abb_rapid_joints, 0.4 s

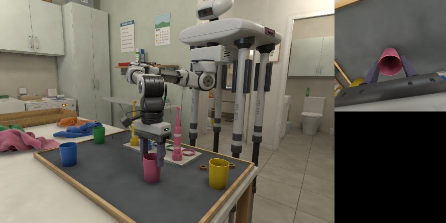R joints 22 96 -98 92 -83 82 -120, 747 218 81, -1 0 -100, 15 -99 -1, 57. Torso joints 685. Base. Camera 1090 669 333, -65 -74 -17, -75 66 2
MoveAbsJ [22.2,96.3,-97.8,91.6,-83.4,82.0,-119.9], vmax, fine, tool0;
g_MoveTo 56.6;
Set_torso [685.2];
Set_base [0.0,0.0,0.0];

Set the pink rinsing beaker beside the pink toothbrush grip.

MoveAbsJ [23.6,101.3,-92.8,96.3,-78.7,85.9,-116.4], vmax, fine, tool0;
g_MoveTo 53.7;
